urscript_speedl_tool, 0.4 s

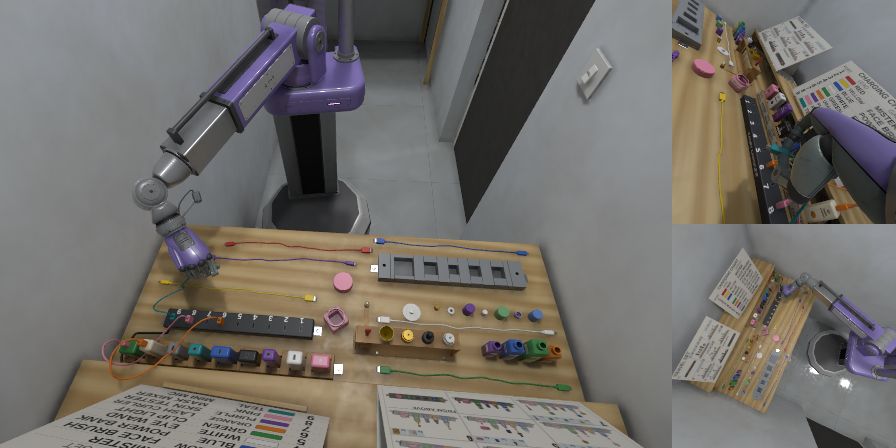R -326 739 346, 7 97 -22, 69 -21 -70, 0, tips 18 37 104, 19 56 103, 7 32 70, -8 29 64, -17 31 57. Base. Camera 891, -2 83 55, 100 2 0

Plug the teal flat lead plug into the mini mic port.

speedl(in_tool([-0.150, 0.072, -0.050, -0.15, -0.80, -0.77]), a=5)
rq_move(254)
set_thumb([0.000, 0.004, -0.005])
set_index([0.001, -0.002, -0.002])
set_middle([0.000, 0.000, 0.000])
set_ring([0.000, 0.000, 0.000])
set_little([0.000, 0.000, 0.000])
set_base([0.000, 0.000, 0.000])
